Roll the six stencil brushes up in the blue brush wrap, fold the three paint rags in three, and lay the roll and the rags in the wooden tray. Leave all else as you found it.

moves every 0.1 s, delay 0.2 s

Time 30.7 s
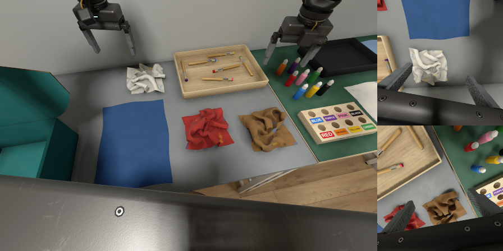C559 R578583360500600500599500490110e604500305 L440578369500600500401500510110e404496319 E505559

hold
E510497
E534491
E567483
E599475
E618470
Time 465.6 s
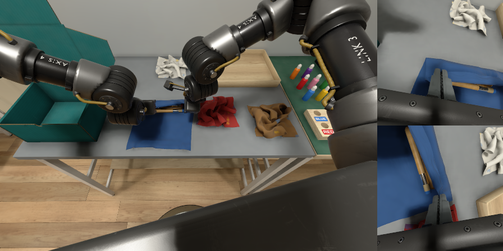C555 R498617361482585549503450587002e558524344 L457616358499568574600500502002e409529312 E486555

hold
R500500500
hold
hold
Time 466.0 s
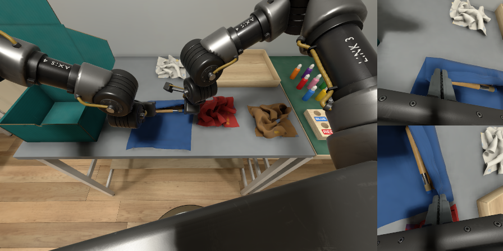C555 R498617360483585550503450587002e557524344 L457616358499567574600500502002e410530312 E486555

R500500500502500501500 L500500500501500500500
R500500499504499502500 L500500499502501499500
R500500499506499502500 L500500499504501499500
R500499499507498502500 L500499499505501499500e500501500
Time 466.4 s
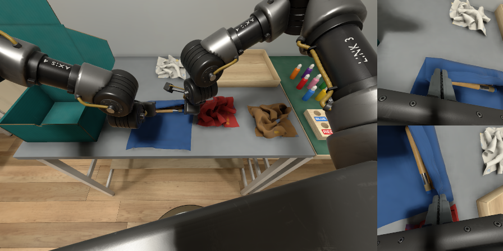C555 R498617360481584552503448585002e557525345 L457616358499566575600500501002e409530312 E486555

R500499499509498503500 L500499499506501499500
R501500499510498503500 L500499499506502499500
R500500499510498503500 L500500500506502499500
R500500500509498502500 L499500500505501499500
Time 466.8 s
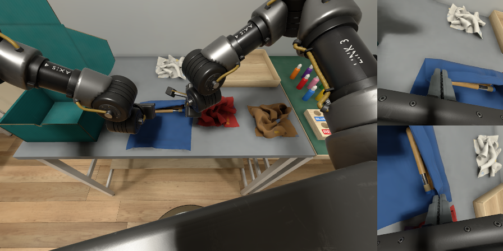C555 R498617360477576560503439579002e555526345 L457616357502560580600498499002e409532312 E486555

R499500500507498502500 L499500500504501499500
R500499499505498501500 L500500499503501500500
hold
L500500500501500500500
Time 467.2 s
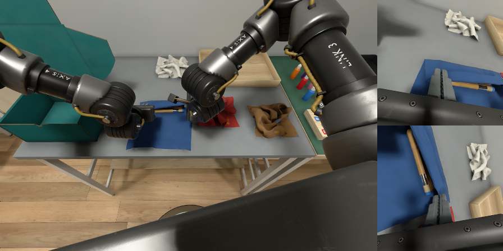C555 R498617360473569567502431572002e551528345 L457616357504555583600497497002e408534312 E486555

R500500500
L500499500
hold
hold
